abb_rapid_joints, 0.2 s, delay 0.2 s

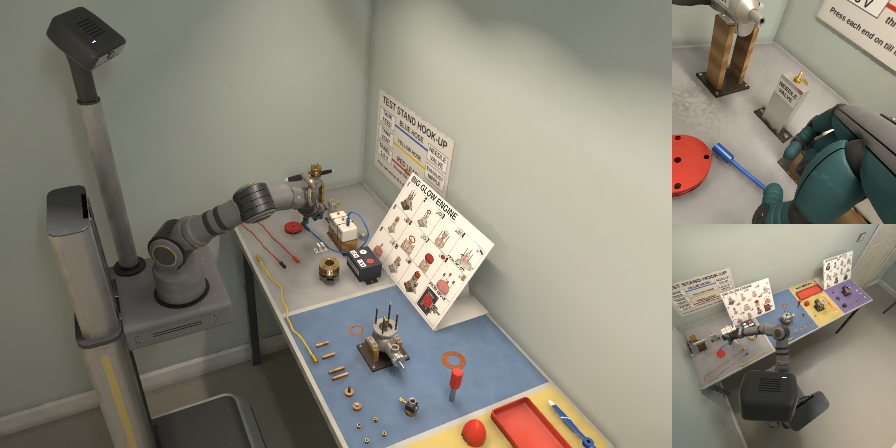R joints 35 54 62 105 -71 18 49, 524 204 80, -12 32 -94, 94 35 0, 15, tips 14 20 90, 14 59 91, 5 36 62. Torso joints 575. Base. Camera -25 -1198 1108, 34 75 -57, 92 -40 2
MoveAbsJ [35.1,53.9,62.1,105.2,-70.6,18.1,49.1], vmax, fine, tool0;
g_MoveTo 15.2;
Set_thumb [13.7,19.8,90.1];
Set_index [14.1,58.7,91.2];
Set_middle [5.5,36.5,62.0];
Set_torso [575.2];
Set_base [0.0,0.0,0.0];

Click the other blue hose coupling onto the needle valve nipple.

MoveAbsJ [33.4,62.7,63.1,100.4,-69.3,18.5,42.1], vmax, fine, tool0;
g_MoveTo 12.6;
Set_thumb [13.7,21.8,90.1];
Set_index [14.1,56.7,91.2];
Set_middle [5.5,37.1,61.4];
Set_base [0.0,0.2,0.0];
